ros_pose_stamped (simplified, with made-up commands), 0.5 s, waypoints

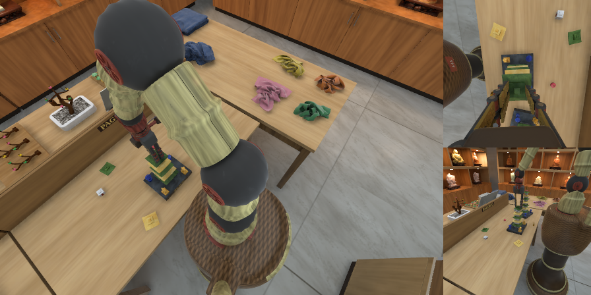R 442 -117 1054, -1 0 -100, 98 -21 -1, 37. Base. Camera 5 130 1832, 21 -45 -87, -90 -43 0
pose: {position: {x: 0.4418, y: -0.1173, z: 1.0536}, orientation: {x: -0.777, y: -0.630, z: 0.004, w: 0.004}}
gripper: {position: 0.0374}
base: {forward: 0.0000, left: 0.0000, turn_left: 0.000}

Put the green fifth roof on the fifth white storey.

pose: {position: {x: 0.4423, y: -0.1167, z: 1.0446}, orientation: {x: -0.777, y: -0.629, z: 0.004, w: 0.004}}
gripper: {position: 0.0283}
base: {forward: 0.0001, left: 0.0001, turn_left: 0.000}
